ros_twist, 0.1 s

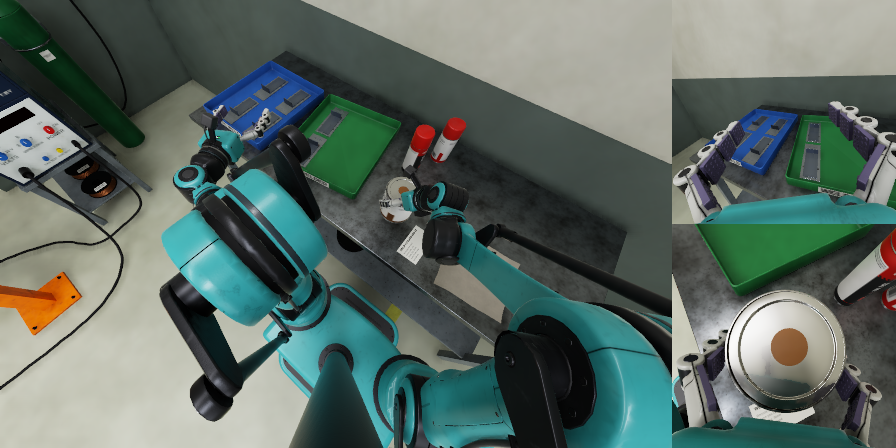R 463 141 116, 30 45 -84, 84 -55 0, 105. L 286 567 339, 90 43 -7, 44 -89 11, 116. Camera 21 42 786, 33 27 -91, 63 -77 0

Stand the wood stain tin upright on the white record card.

right_twist: {linear: {x: -0.071, y: -0.227, z: -0.005}, angular: {x: 0.02, y: 0.00, z: -0.19}}
right_gripper: {position: 0.088}
left_twist: {linear: {x: -0.002, y: -0.004, z: 0.002}, angular: {x: 0.00, y: 0.00, z: 0.00}}
left_gripper: {position: 0.116}
